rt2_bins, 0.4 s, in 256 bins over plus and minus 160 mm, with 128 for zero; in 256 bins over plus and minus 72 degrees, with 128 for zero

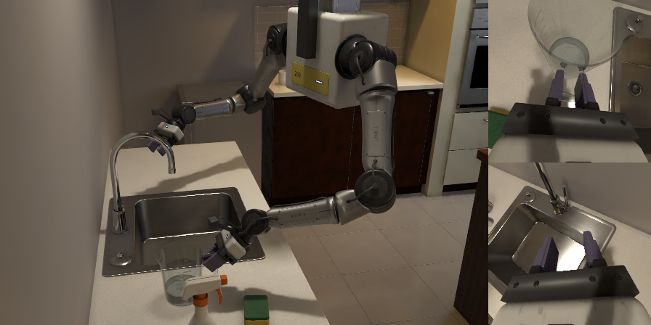R 495 -372 224, 76 30 -57, 36 -93 0, 45. L 556 230 106, 74 -22 -64, -29 -96 0, 22. Base. Camera 1029 1335 911, -43 -82 -39, -88 47 0

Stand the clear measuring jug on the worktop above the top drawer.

0 128 128 128 128 128 128 134 128 128 127 128 129 128 120 128 128 128
